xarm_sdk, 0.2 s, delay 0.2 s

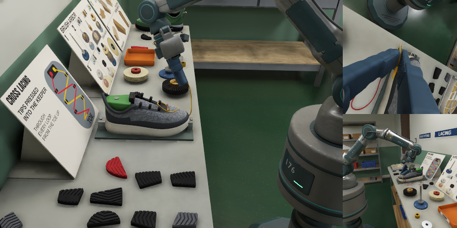R 457 -301 972, -27 46 -84, 18 89 43, 3. Base. Camera 849 650 1502, -30 -79 -54, -94 34 2
arm.set_servo_cartesian([456.7, -301.3, 971.9, 153.2, -19.0, 177.6])
arm.set_gripper_position(27)
base.move(0.0, 0.0, 0.0)

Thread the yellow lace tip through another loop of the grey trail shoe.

arm.set_servo_cartesian([505.5, -239.8, 971.7, 153.5, -19.1, 177.7])
arm.set_gripper_position(0)
